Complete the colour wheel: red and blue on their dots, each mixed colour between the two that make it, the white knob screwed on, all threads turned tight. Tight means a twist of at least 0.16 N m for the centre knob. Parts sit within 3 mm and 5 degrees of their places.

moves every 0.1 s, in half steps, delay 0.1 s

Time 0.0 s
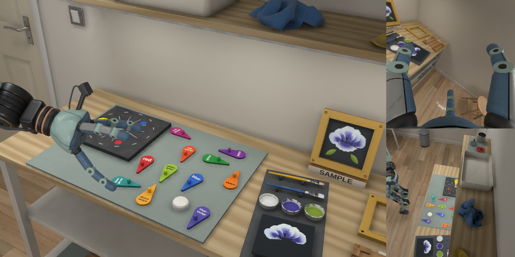C533 R462626418594529481478504402142t500418647i571541647m429541647e333557418

hold
B501499499
B505495497
B510490494
B515484491
B519479489
B523476487
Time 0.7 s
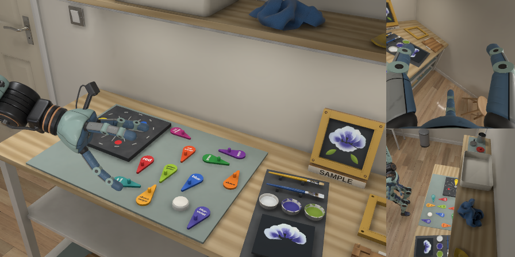C533 R467625418593529479477504403142t500418647i571541647m429541647e338557421

B526472484
B529469482
B532466481
B533465480
B534463479
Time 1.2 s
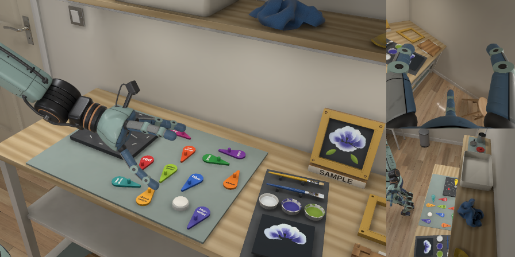C533 R487625419592529473471504404142t500418647i571541647m429541647e358557430

B534463479
B534463480
B532466481
B531467481
B528470483
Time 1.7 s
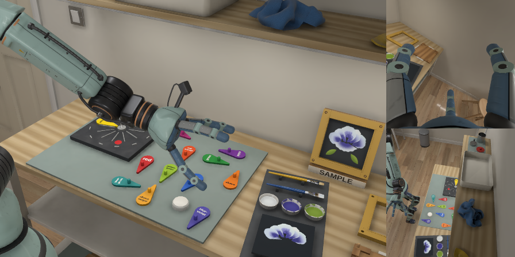C533 R510626418590529467464504407142t500418647i571541647m429541647e384557439

B525474485
B522477487
B517481489
B512487492
B508492495
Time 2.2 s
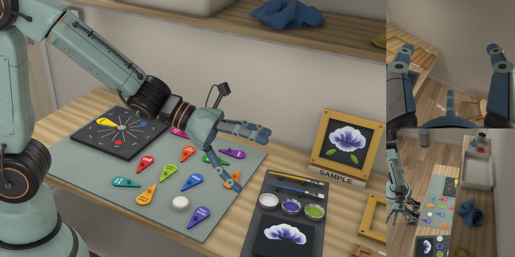C533 R530626416587530461458504409142t500418647i571541647m429541647e403557444

B504496498
hold
hold
R500504504508502498500t500504500i496498500m504498500
R500512512518506496500t500512500i490494500m510494500
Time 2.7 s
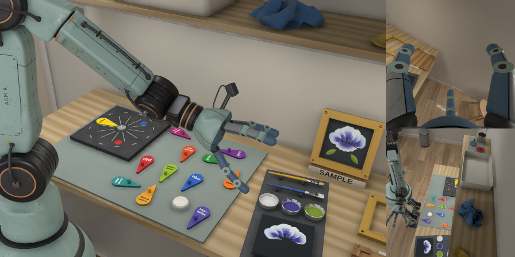C533 R533626416587529460457504410142t500418647i571541647m429541647e406557445

R501518519528508495500i490494500m510494500
R500524525539512492500t500510499i491495499m509495499
R496532532551518489500t500506500i491495500m509495500
R497538539561520488500t500505500i490495500m510495500
R495542543563522489500t500505500i490494500m510494500
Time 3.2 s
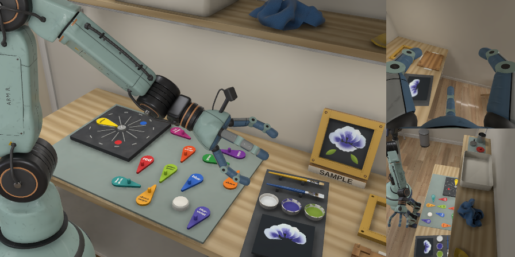C533 R532631421585536461450534421117t500433647i557533647m443533647e408557445

R494542545562524491500t500507500i490494500m510494500
R491542545562526491500t500508500i490494500m510494500
R490542547564528491500t500508500i490494500m510494500
R488542548563530493500t500508500i491495500m509495500
R486540547560530494500t500508500i496498500m504498500
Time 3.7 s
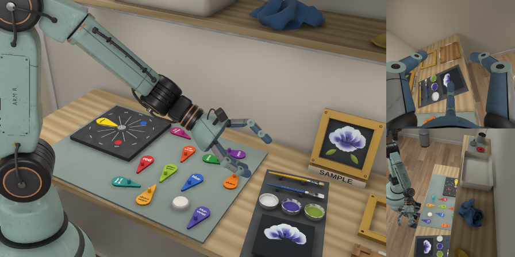C533 R530643434581549467442575469087t500443647i542524647m458524647e412558446

R484542550560532494500t500509500i497498500m503498500
R482540549560534494500t500510500
R481540551559536496500t500504499i491495498m509495498
R478540552558538498500t500504500i499500500m501500500
R476542553557540499500
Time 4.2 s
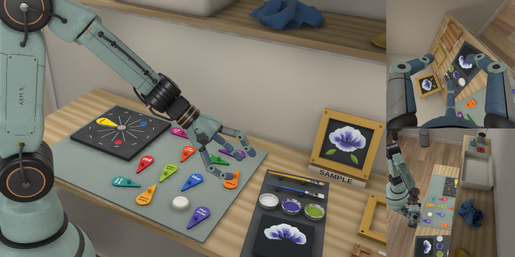C533 R525655448575561473448578533068t500456647i536521647m464520647e416558447

R475538550555540500500
R473538554555542500500i502501500m498501500
R471538553552542501500
R469540553553544504500
R468536555552546505500
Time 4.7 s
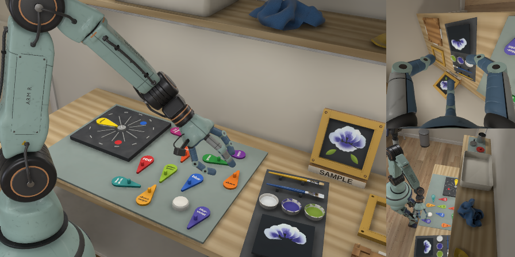C533 R518666463566573480473547584068t500458647i536521647m464521647e419559450

R475524541537536507500
R487512520518518505500
hold
hold
hold
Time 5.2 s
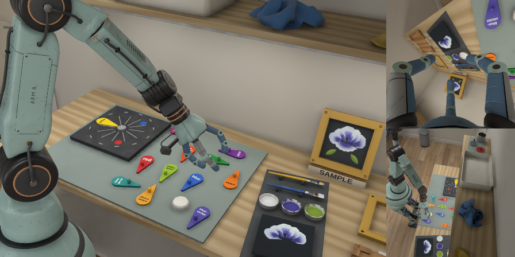C533 R512672472559579485496522597068t500458647i536521647m464521647e421560452

hold
R502500501500498500500
R501500510498490499500
R503498529494476499500
R505496550489462496500
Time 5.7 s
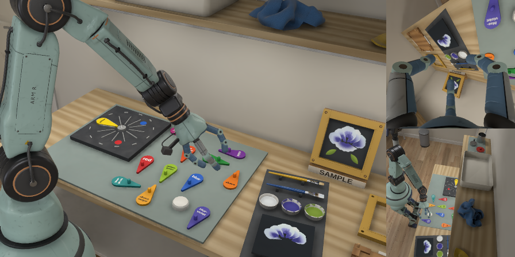C533 R513672473560579487490523597068t500458647i536521647m464521647e420560452

R502496572484446496500
R494498590478432495500
R484500610474418493500
R467504623473406492500
R449512632468396492500
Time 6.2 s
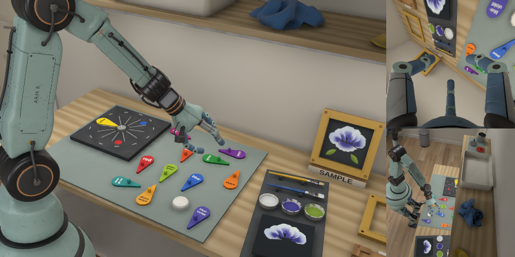C533 R511671498564576511439542567068t500458647i536521647m463521647e421561455

R431522631465388490500
R415532622463386489500
R398540613458380489500
R391546591458382489500
R388556567458384489500
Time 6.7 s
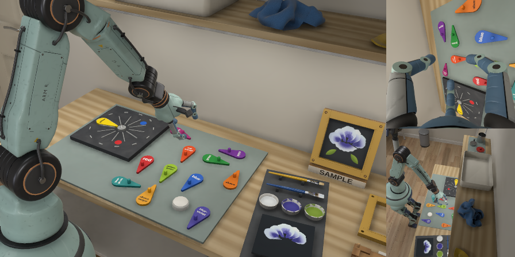C533 R488680532541581542425556464068t500458647i536521647m463521647e423563462

R397562542459390491500
R408562523459398491500
R419562506461404492500
R433556493464414494500
R449548486469426494500
